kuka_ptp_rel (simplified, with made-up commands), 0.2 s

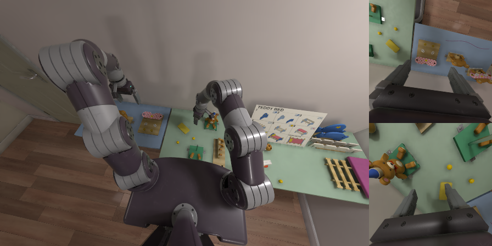R joints -21 52 18 79 0 32 -43, 492 -25 160, 0 0 -100, -89 45 0, 70. L joints 28 22 6 99 0 53 -28, 419 376 383, 0 0 -100, 0 100 0, 94. Torso joints 806. Base. Camera 10 12 909, 50 7 -86, 14 -99 0

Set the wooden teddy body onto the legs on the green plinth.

R: PTP_REL {A1 4.51, A2 -5.23, A3 2.41, A4 6.01, A5 0.02, A6 -3.20, A7 -4.52}
